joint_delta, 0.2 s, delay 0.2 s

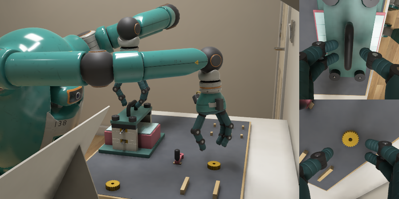R joints 117 22 -77 44 89 -89 -7, 643 -1 887, 7 -5 -100, 59 81 0, 49, tips 0 -33 145, 12 32 147, -12 33 147. L joints 127 57 -78 126 -71 84 -76, 356 61 961, 0 0 -100, -99 -13 0, 32, tips 0 25 146, 12 -24 147, -12 -24 147. Torso joints 401. Base. Camera 898 -932 1285, -42 87 -27, 90 43 -2

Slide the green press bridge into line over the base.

Rt500500500i500500500m500500500 L500500500500500500500483t500490500i500508500m500508500 B500500500
